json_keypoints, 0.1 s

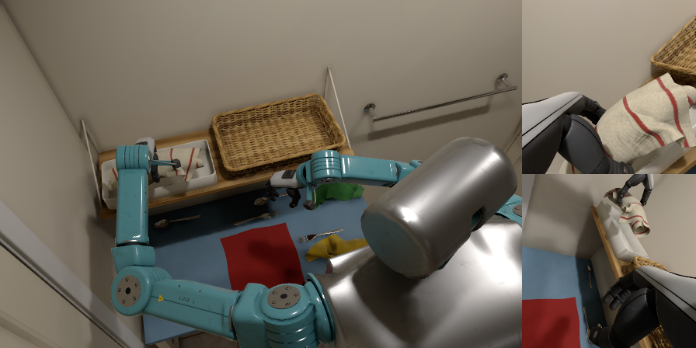R 411 102 462, 0 0 -100, 75 66 0, 40, tips 15 19 124, 21 75 125, 4 74 125. L 583 417 551, 13 -1 -99, -99 4 -13, 67, tips 15 -5 124, 21 -88 125, 4 -87 125. Base. Camera -168 330 1386, 59 -17 -79, -32 -95 -3
{"right": {"points": [411.2, 101.8, 582.4, 388.9, 81.8, 462.4, 434.1, 121.4, 462.4], "thumb": [15.4, 19.3, 124.1], "index": [21.3, 74.6, 125.4], "middle": [3.9, 74.2, 125.3]}, "left": {"points": [567.2, 418.6, 670.3, 540.0, 419.4, 545.6, 626.4, 415.5, 557.2], "thumb": [14.8, -5.5, 124.2], "index": [21.0, -88.1, 125.4], "middle": [3.8, -87.3, 125.4]}, "base": [0.0, 0.0, 0.000]}

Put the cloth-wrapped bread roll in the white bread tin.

{"right": {"points": [411.1, 101.7, 582.6, 388.7, 81.8, 462.6, 433.9, 121.4, 462.6], "thumb": [15.5, 19.2, 124.1], "index": [21.2, 74.7, 125.4], "middle": [3.9, 74.6, 125.3]}, "left": {"points": [589.2, 416.9, 668.0, 570.4, 417.8, 544.1, 641.9, 414.7, 554.3], "thumb": [15.3, -15.2, 124.2], "index": [20.9, -82.2, 125.5], "middle": [3.8, -83.5, 125.1]}, "base": [0.1, 0.0, 0.000]}
